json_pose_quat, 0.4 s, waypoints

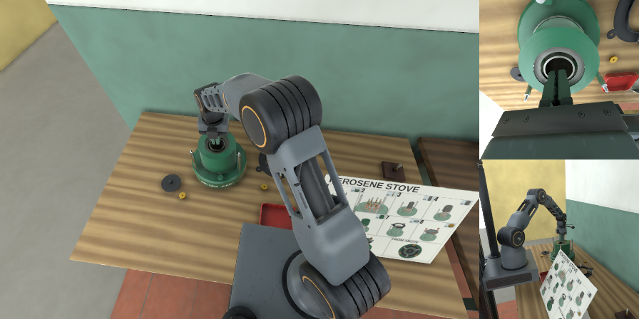R 461 335 197, 0 -1 -100, 10 -100 1, 3. Base. Head 9 58. Camera 7 177 820, 52 8 -85, 16 -99 0
{"arm": {"position": [0.461, 0.335, 0.197], "rotation": [0.003, 0.999, 0.048, -0.002], "gripper": 0.003}, "base": [0.000, 0.000, 0.000], "head": [0.160, 1.019]}

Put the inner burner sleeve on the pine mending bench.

{"arm": {"position": [0.461, 0.335, 0.161], "rotation": [0.003, 0.999, 0.052, -0.001], "gripper": 0.007}}
